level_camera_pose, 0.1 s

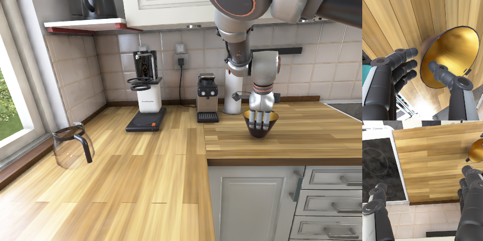R 624 -58 683, 0 100 0, -100 0 7, 126, tips 0 -75 145, 23 74 147, 0 74 147, -23 74 147. L 276 295 668, 16 93 34, 38 -38 84, 18, tips 0 19 144, 23 -17 147, 0 -17 147, -23 -17 147. Base. Camera 1238, -2 38 92, 100 5 0
R656485421500600500400500507126t500500500i500500500m500500500r500500500 L569574417516593534538462584018t500500500i500500500m500500500r500500500 B500500500

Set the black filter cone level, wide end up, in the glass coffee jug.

L569576418516593535538462584012t500499500i500502500m500502500r500502500
